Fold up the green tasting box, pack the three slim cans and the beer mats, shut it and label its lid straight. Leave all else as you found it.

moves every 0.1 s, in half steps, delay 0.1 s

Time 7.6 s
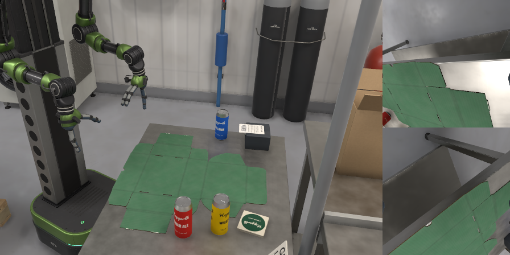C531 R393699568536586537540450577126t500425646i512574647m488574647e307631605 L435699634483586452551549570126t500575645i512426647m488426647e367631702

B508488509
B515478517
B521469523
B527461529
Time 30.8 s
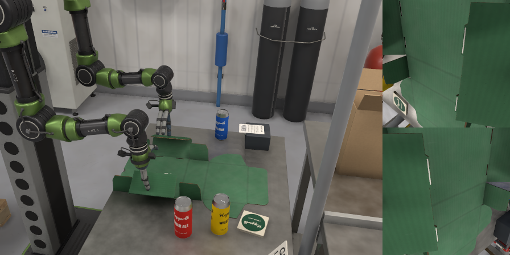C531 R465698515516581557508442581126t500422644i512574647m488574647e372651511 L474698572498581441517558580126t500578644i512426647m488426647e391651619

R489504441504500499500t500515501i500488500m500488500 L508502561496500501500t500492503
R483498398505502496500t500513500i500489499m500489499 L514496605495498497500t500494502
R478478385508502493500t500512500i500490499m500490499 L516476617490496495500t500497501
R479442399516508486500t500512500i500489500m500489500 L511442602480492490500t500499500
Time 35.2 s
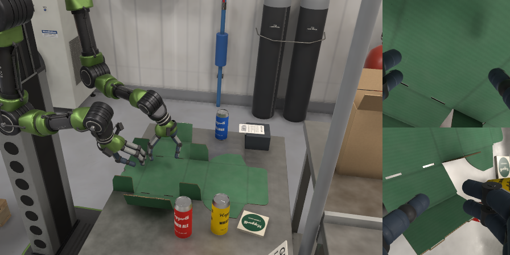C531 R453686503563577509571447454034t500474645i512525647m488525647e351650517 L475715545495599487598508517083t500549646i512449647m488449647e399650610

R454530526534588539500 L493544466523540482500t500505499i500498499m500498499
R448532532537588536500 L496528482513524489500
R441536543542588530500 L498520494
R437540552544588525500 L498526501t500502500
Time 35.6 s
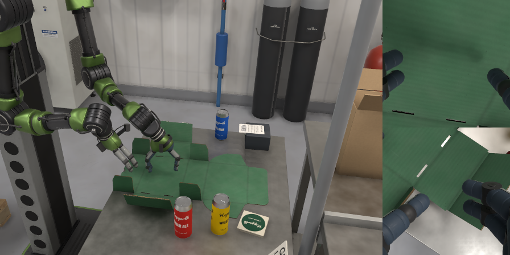C531 R446691506547588498548472417034t500474645i512525647m488525647e347649518 L474721541501600498600499499088t500553645i512448647m488448647e400650607

R440544554547588522500 L498538501
R447544549544586519500 L498548501
R463534534532566515500 L498540501
R479522520520542508500 L499526503
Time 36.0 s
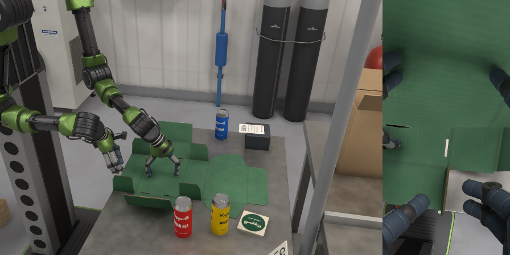C531 R435700516533594501495503400034t500474645i512525647m488525647e333644521 L474728540501600498600499498091t500554645i512446646m488446646e402649605

Li500501501m500501501
R499504503503506501500
L497520503i500501502
R502500499 Li500502502
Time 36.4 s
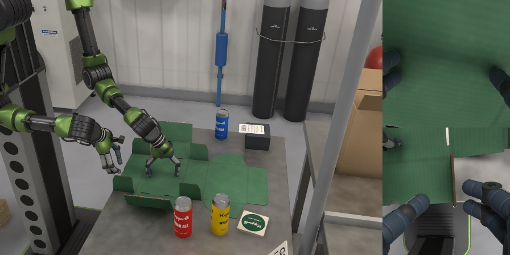C531 R434701517532595502487507401034t500474645i512525647m488525647e331643522 L474728540500600498600500498091t500554645i512446645m488446646e402649604

hold
Lm500502501
Li500503502
hold
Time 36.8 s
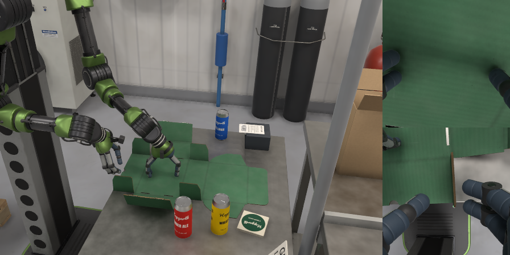C531 R434701517532595502487506401034t500474645i512525647m488525647e331643522 L474728540500600499600500498091t500554645i512446646m488446646e402649604

R504500499 Lt500501500m500502501
Li500503502
Li500504502m500503501
hold
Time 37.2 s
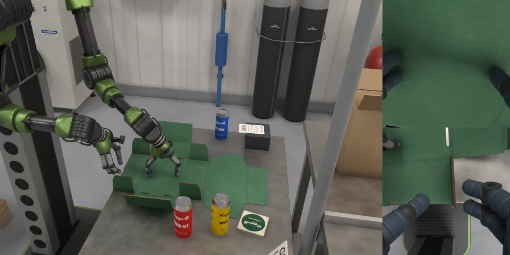C531 R434701517532595502487506401034t500474645i512525647m488525647e331644522 L474728540500600499600500498091t500554645i512446646m488446646e402649604

hold
R501520497t500505500i500494500m500494500 Lm500503502
R501542496 Li500504503
R501558496t500505500i500494500m500494500
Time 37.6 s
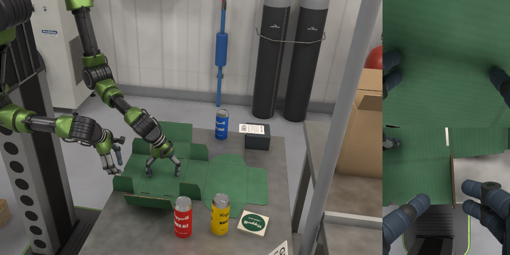C531 R434703517532595502487506401029t500476645i512522647m488522647e332644522 L474728540499600499600501498091t500554645i512446646m488447647e403649604

R501562496t500505500i500495500m500495500 Li500504502m500503501
R501562496t500501500i500498500m500498500
R501558496t500505498i500495498m500495498 Lt500497501i500502501m500501500
R501540496t500502499i500498499m500498499 Lt500493501i500504500m500503500
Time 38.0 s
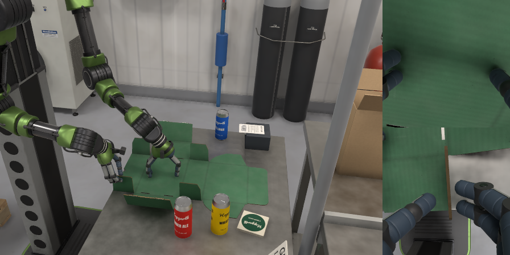C531 R434715516532595502487506401019t500481645i512517647m488517647e334644522 L474728540499600499600501497091t500554645i512446647m488447647e403649604

R501520497t500506498i500495498m500495498 Lt500491500i500505500m500505500
Rt500509497i500493498m500493498 Lm500505500
Rt500500501i500499501m500499501 Lt500493501
Rt500500502i500498501m500498501 Lt500497501
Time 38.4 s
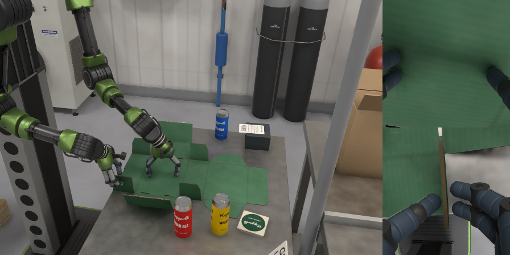C531 R434717516532595502487506401006t500488643i512511645m488511645e334645522 L474728540500600498600500497088t500550645i512446646m488446646e402649604

Rt500499503i500499502m500499502 Lt500499501i500505501m500504501
Rt500502502i500497501m500497501 Lt500500501i500504501
Rt500504500i500496500m500496500 Lt500501500i500503501m500503501
Rt500505500i500495500m500495500 Lm500502501
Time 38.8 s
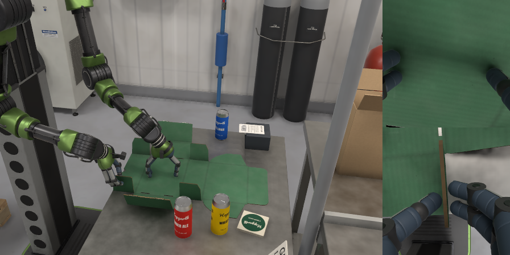C531 R434717516532595502487506401006t500487646i512510647m488510647e334645522 L474728540500600498600500497088t500551646i512446646m488446646e402649604

Rt500506500i500495500m500495500 L497522503i500502501
Rt500505500i500495500m500496500 Lt500502500
Rt500504498i500497498m500497498
Rt500508495i500493496m500494496
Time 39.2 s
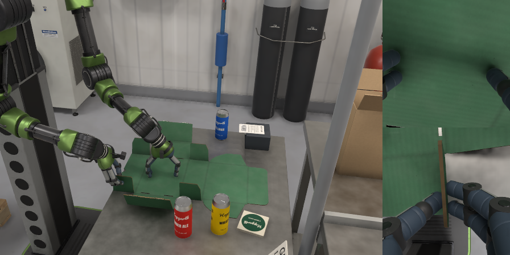C531 R434717516532595502487506401000t500491646i512507648m488507647e334645522 L474728540500600498600500497088t500551646i512446646m488447646e402649604

R503500501t500512493i500490495m500490495 Lm500501500
R509492503501500502500m500491496
R520484504t500512494i500490495m500490496
R530478501501500504500
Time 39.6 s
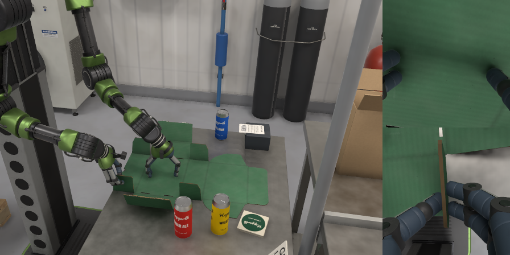C531 R434717516531595502487506401000t500492645i512507647m488507646e334645521 L474728540500600499600500497088t500551646i512446646m488446646e402649604

R539476497501500504500 Lm500501501
R552474493502500506500
R566478491502500506500 Li500501501
R577486489502500506500
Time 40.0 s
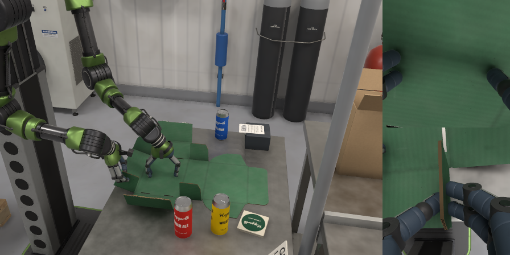C531 R442713516527596503487507401000t500492645i512507646m488507646e342648518 L474728540500600499600500498088t500552646i512447646m488447646e402649604

R580500488502500506500
R576514487500500506500
R572526489500500506500
R560536491
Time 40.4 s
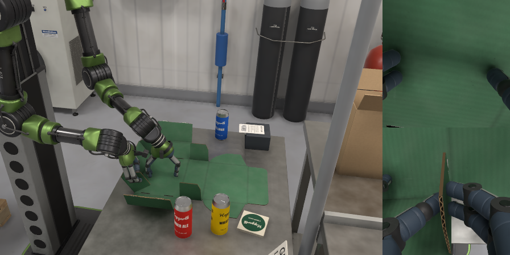C531 R453713514524597503487507401000t500492644i512507646m488507646e353650515 L474728540500600498600500498088t500552646i512446646m488447646e402649604

R550538492501500504500t500508496i500492496m500493497
R532530496t500503499i500497499m500497499
Rt500499500i500501500m500501500
Rt500498500i500502500m500502500
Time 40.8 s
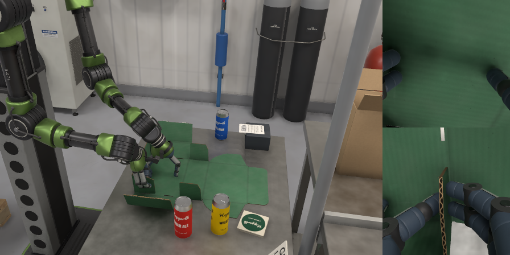C531 R461718513521598504487507401000t500491645i512508647m488508646e364651512 L474728540500600498600500498088t500551646i512446646m488446646e402649604

R502504499t500497500i500504500m500503500
Rt500496500i500504500m500504500
Rt500487500i500513500m500513500
Rt500489501i500511500
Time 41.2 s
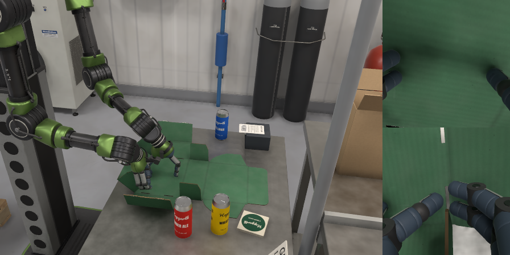C531 R461719513522598504486507401007t500487645i512511647m488511646e364651512 L474728540500600498600500498088t500551646i512446646m488446646e402649604

hold
hold
hold
Rt500499500
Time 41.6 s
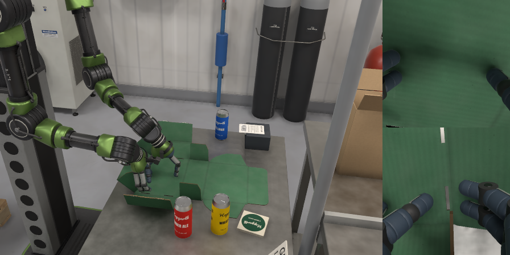C531 R461719513522598504486507401027t500478646i512521647m488522646e364651512 L474728540500600498600500498088t500551646i512446646m488446646e402649604

hold
hold
R508500497
R542500492499500492500
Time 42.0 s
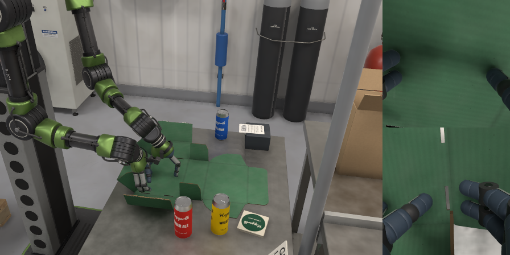C531 R461719513522598504486507401028t500477646i512522647m488522646e364651512 L474728540500600498600500498088t500551646i512446646m488446646e402649604

R582498487498500482500
R610496482496500476500
R614494483496500476500
R584494487496500482500
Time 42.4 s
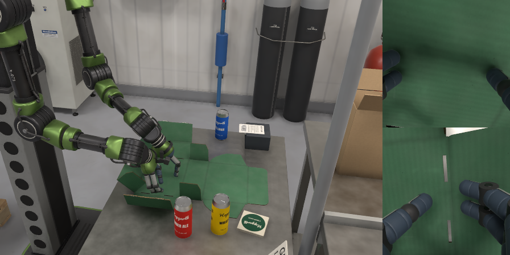C531 R478718510533594502487507401028t500477646i512522647m488522646e374651510 L474728540500600498600500498088t500551646i512446646m488446646e402649604

R550496492498502488500
hold
R506500498
hold
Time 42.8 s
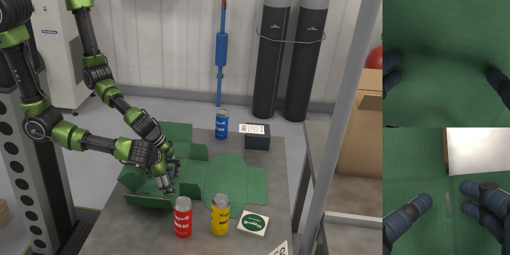C531 R484717509538593501487507401028t500477646i512522647m488522646e378651509 L474728540500600498600500498088t500551646i512446646m488446646e402649604

hold
hold
hold
hold
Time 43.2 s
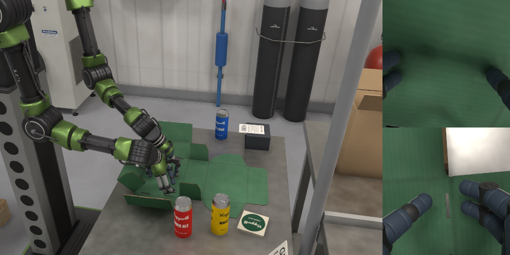C531 R484717509538592501487507401028t500477646i512522647m488522646e378651509 L474728540500600498600500498088t500551646i512446646m488446646e402649604

hold
R522504497t500505500i500495500m500496500
R544506494
R562508490t500505500i500495500m500496500
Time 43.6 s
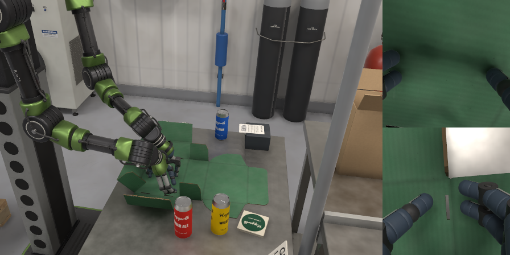C531 R486718509538592501487506401024t500479646i512520647m488521646e379651509 L474728540500600498600500498088t500551646i512446646m488446646e402649604

R566508489t500504500i500496500m500496500
R566508489t500503499i500498499m500499500
R561506488500498500500t500507498i500495499m500495499
R542504492t500501500i500499500m500499500
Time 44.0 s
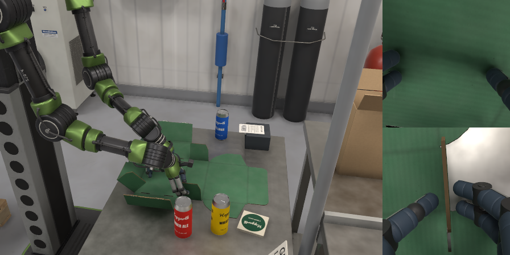C531 R499719507538593501487506401014t500485645i512515646m488517646e394648506 L474728540500600498600500498088t500551646i512446646m488446646e402649604

Rt500504499i500496499m500497499
Rt500497501i500501501m500500501
R500500500t500502501i500497501m500497501
Rt500503501i500497501m500497501
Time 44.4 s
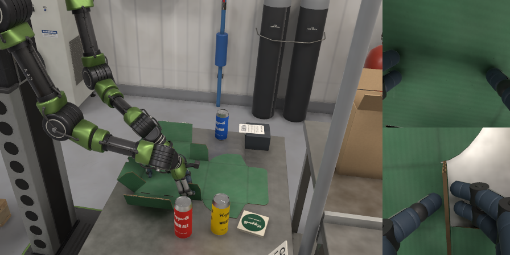C531 R501720506538593501488507401011t500486645i512513646m488515646e397647505 L474728540500600498600500498088t500551646i512446646m488446646e402649604

Ri500495500m500495500
Rt500505500i500494500m500494500
Rt500505500i500494500m500494500
Rt500505500i500495500m500495500
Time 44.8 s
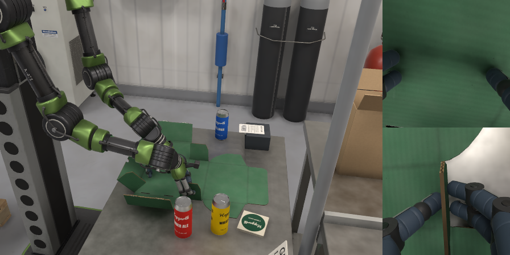C531 R501719506538593501488507401001t500491646i512508647m488509647e397647505 L474728540500600498600500498088t500551646i512446646m488446646e402649604

Rt500502499i500497499m500498499
Rt500507496i500493496m500495497
Rt500511494i500490495m500492496
Rt500513494i500489495m500491496
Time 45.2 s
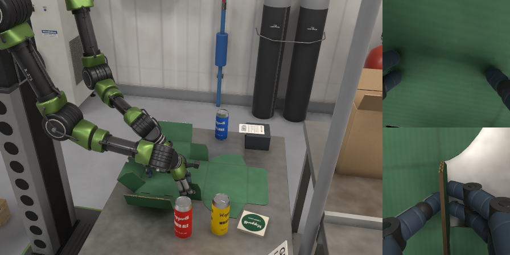C531 R501720506538593501488506401000t500492645i512507647m488507646e397647505 L474728540500600498600500498088t500551646i512446646m488446646e402649604

R498498501i500489495
R491492503t500512494
R483484506
R473480507499500498500
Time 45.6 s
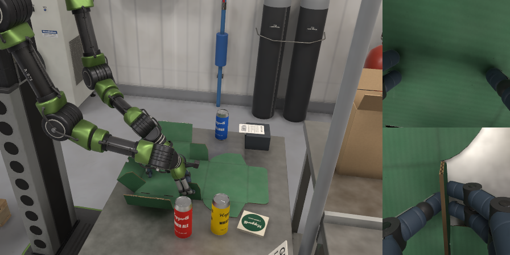C531 R500719506538592501488506401000t500492645i512507647m488507646e395647506 L474728540500600498600500498088t500551646i512445646m488446646e402649604

R465478508
R454482509499500496500
R446486509501500496500
R440494509500500494500
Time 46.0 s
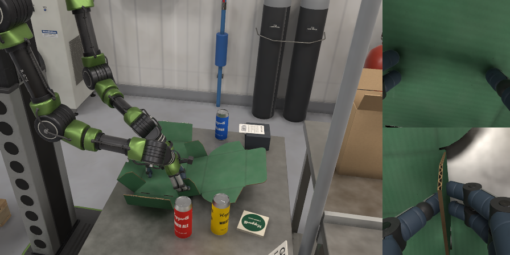C531 R494715508541591500488506401000t500492645i512507647m488508647e386650507 L474728540500600498600500497088t500550645i512445646m488446646e402649605

R438502510499500492500
R438514510499500492500
R442526509500500494500
R448536509
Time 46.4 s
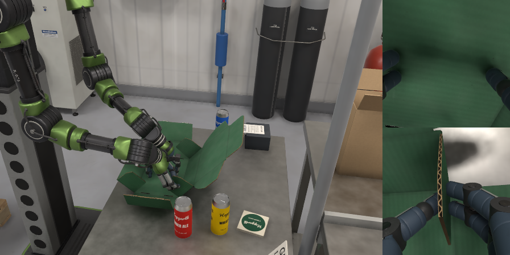C531 R485716509546589500488506401000t500492645i512507646m488508647e375651510 L474728540500600498600500497088t500550645i512445646m488446646e402649604

R456540506
R470538506
R482534504m500490495
hold
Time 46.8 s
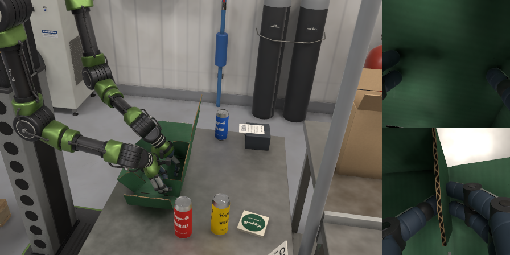C531 R479721510547588500488506401000t500493644i512507646m488508647e370651511 L474728540500600498600500497088t500551646i512446646m488446646e402649604

R498516501
hold
hold
hold
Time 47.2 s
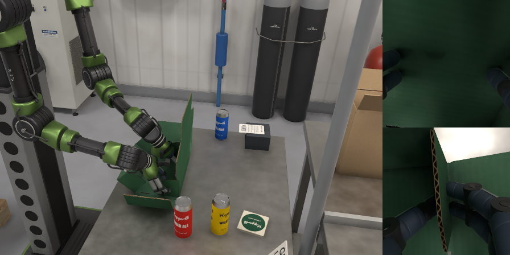C531 R479722510547589500488506401000t500493644i512507646m488508647e370651511 L474728540500600498600500498088t500551646i512446646m488446646e402649604

R498514501t500517491i500485493m500484492
R494516500t500522487i500480490m500480489 L497518503
Rt500523487 L495496504
Rm500479489 L493472504499496496500t500496500i500504501m500503501
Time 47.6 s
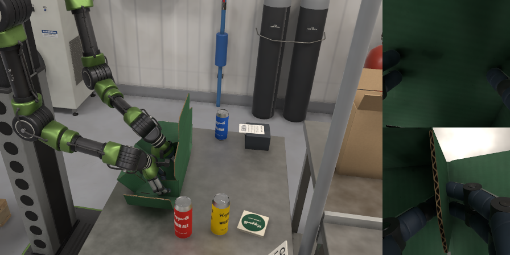C531 R478722510547588500488506401000t500493644i512506646m488508646e369652511 L474728540500600498600500498088t500552646i512447646m488447646e402649605

L483446506497484497500t500486500i500510501m500509501
L468430506492470496500t500476498i500518500m500517500
L440430509489448497500t500470494i500524498m500524498
L414434514482430497500t500500493i500503497m500502498
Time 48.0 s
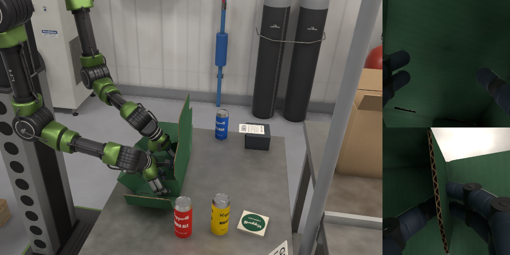C531 R478722510547588500488506401000t500493644i512506646m488508646e369652511 L469717541502600495599498514051t500530644i512463646m488462647e397651609

L384442520480418496500t500509493i500498493m500499493
L364452522477412495500t500512494i500495493m500495493
L349466523479408494500t500503494i500500493m500500493
L351482522479408494500t500499499i500500499m500501498
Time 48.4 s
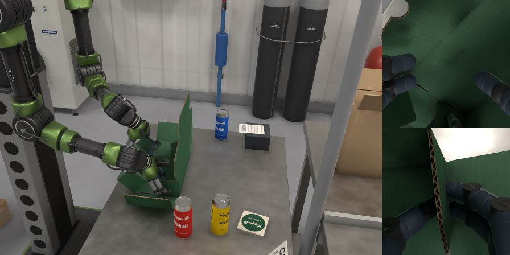C531 R478722510547588500488506401000t500493644i512506646m488508646e369651511 L447708544512598484579500561057t500537636i512463639m488463639e389651620

L368512523477412495500t500490497i500506499m500507499
L398542522475418494500t500500499i500501497m500502496
L444570515475428494500t500496498i500503498m500503499
L485584505478442492500t500494497i500505498m500504498
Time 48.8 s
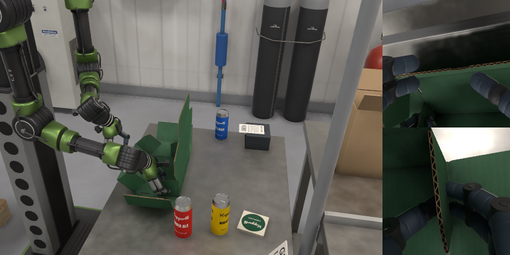C531 R478722510547588500488506401000t500493644i512506646m488508646e369651511 L428713548526594479539510592050t500533634i512466636m488467636e387651627

L522576497484460495500t500503500i500498499m500498499
L544554492491478497500
L554518491495490504500
L556488492499496509500
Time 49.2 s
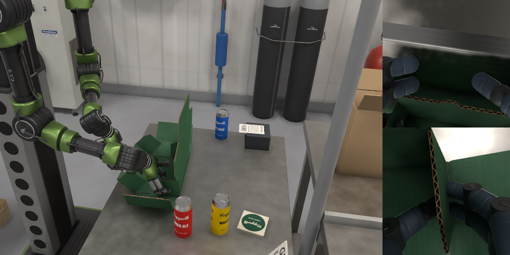C531 R478722510547588500488506401000t500493644i512506646m488508646e369651511 L434723547532592478522516596053t500535634i512465635m488465636e388651623

L556468492502498512500
R496512501501498502500 L556466492503500516500
R496514501503496497500 L556472492503500516500
R494514502505494490500 L554480491503500514500
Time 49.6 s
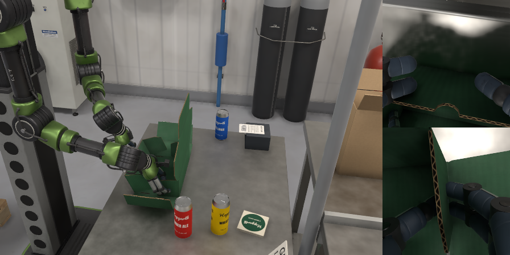C531 R478722510547588500488507401000t500493644i512506646m488508646e369651511 L443719546525594478520517596055t500536634i512464635m488464635e389651619

R492514501509490478500 L536488494
R492516503514486466500 L518494498
R491518503516484461500
R492518503517484463500 L502498499m500499500
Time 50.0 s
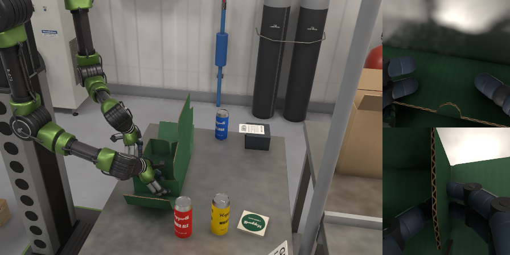C531 R478722510560580509496514401000t500493644i512507646m488507646e367651512 L448717545521596479520517597054t500536634i512464635m488465635e392651614

R494516502511490475500
R495514504506494487500
Rm500482492 Lm500499500
Lm500498500
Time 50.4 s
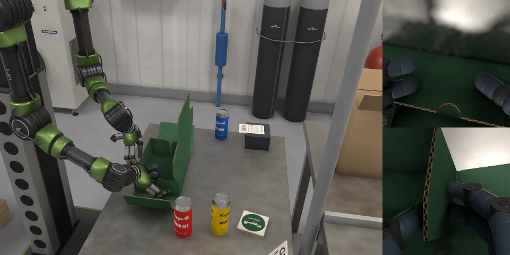C531 R478723510570569517504520402000t500492645i512507646m488506644e367651512 L448717545521596479520517597054t500536634i512464635m488465635e392651614

hold
R497512503500500500500
R496512506498502494500 L504500499
R496512506496504487500 L508500497
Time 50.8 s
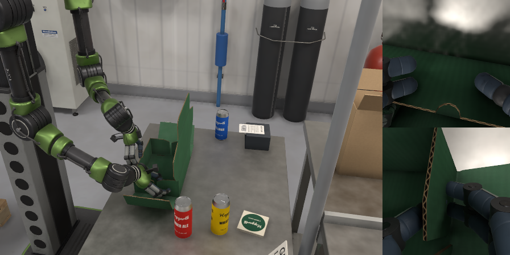C531 R478723510571569517504519402000t500492645i512507646m488506644e367651512 L448717545521596479520517597055t500536634i512464635m488465635e392651614

R494514508490508476500 L509500497
R494516508487512468500
R492516507487510468500i500479489m500484493 Lm500497501
R491514505489508474500
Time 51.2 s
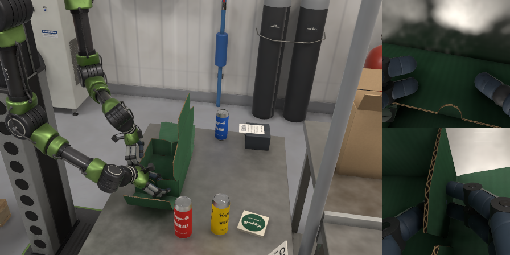C531 R478723511582556508501512401000t500492645i512507647m488505644e362651514 L449717545521596479520517597054t500536634i512464635m488466635e392651614

R493514504493504479500
R493514504496500482500 L500500500
R492514503497498484500 L497494505
R492514503497498484500 L491486518m500496501
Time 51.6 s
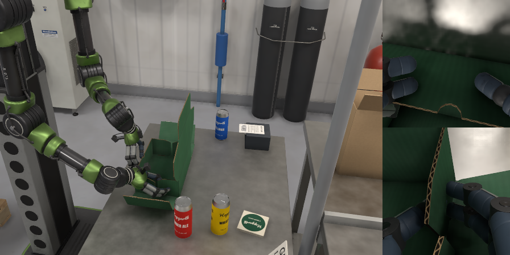C531 R478723511586551505500510400000t500492645i512507647m488505644e361651514 L450717545521596479520517597054t500536634i512464635m488465635e392651614

L482470548499502503500
L477454582496506506500m500499500
L481442608491508509500m500502499
L491436623487510513500
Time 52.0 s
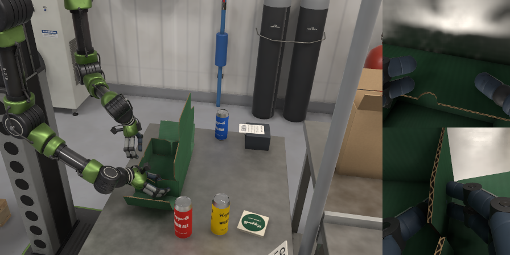C531 R478723510586551504500508400000t500492645i512507647m488505644e360651514 L447711554518596477521519596056t500536634i512464635m488462636e388651621

L516434630486506515500
L539432630484502516500m500501500
L558436628484498514500
L566442628481500513500
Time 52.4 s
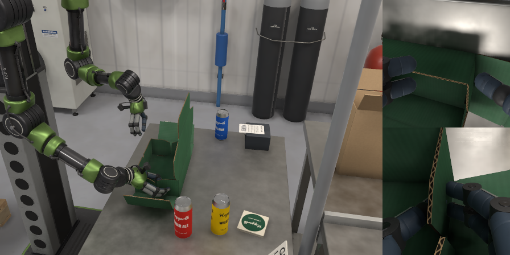C531 R478723511586551504500508400000t500492645i512507647m488505644e360651514 L451697580508594466522532592055t500536634i512464635m488464635e373649631

L571454632480500511500
L577466635478502509500
L579494636472502511500
L578524632466502513500
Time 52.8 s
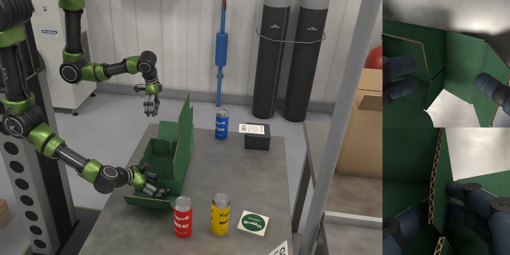C531 R478723511586551504500508400000t500492645i512507647m488505644e360651514 L462691600501589455520544587055t500536634i512464635m488464635e373650623

L573564619466502511500
L565588599470502510500
L544572561480500504500
L522540528
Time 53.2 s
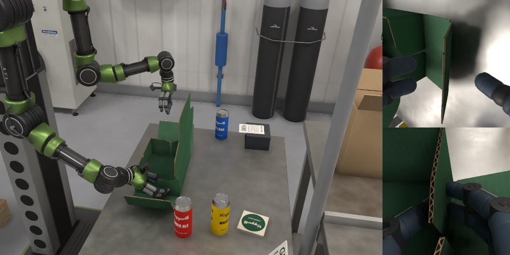C531 R478723511586551504500508400000t500492645i512507646m488505644e360651514 L475703621494577436517564575055t500536634i512464635m488464635e392651621

hold
L499502496502500499500
L499498496
hold
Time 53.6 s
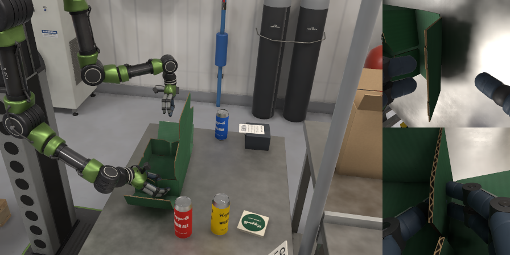C531 R478723511586551504500508400000t500492645i512507646m488505644e360651514 L475704622494576436517564575055t500536634i512464635m488464635e392651621

hold
hold
L499500498
L499500496
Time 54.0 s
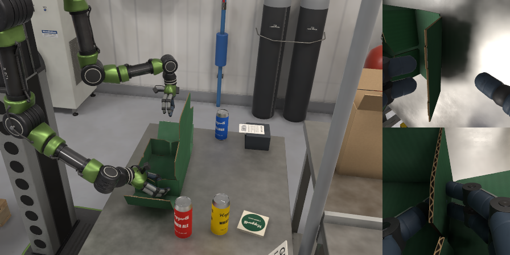C531 R478723511586551504500508400000t500492645i512507646m488505644e360651514 L475704622494576436517564575055t500536634i512464635m488464635e393651621

L501500496
hold
hold
hold
